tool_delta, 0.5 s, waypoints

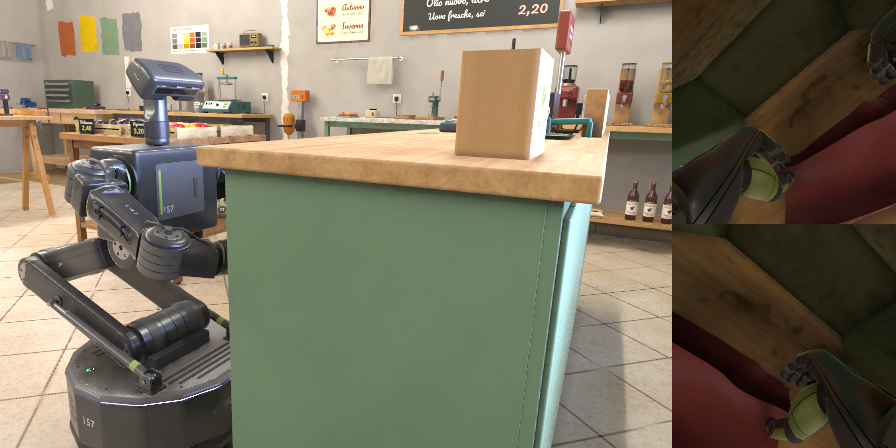R 25 521 1028, 2 100 1, 88 -1 -48, 60, tips 15 9 124, 21 84 126, 4 84 126, -12 84 121, -27 87 109. L 112 498 1239, 14 99 -7, -87 16 47, 0, tips 16 -39 124, 22 -53 126, 4 -53 125, -13 -47 122, -27 -49 110. Camera 948, 1 23 97, 100 -2 0

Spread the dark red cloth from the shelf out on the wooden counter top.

R510523472477500500499t500500500i500500500m500500500r500501500l500501500 L500500500t500491497i499506498m500502499r500500500l500500500
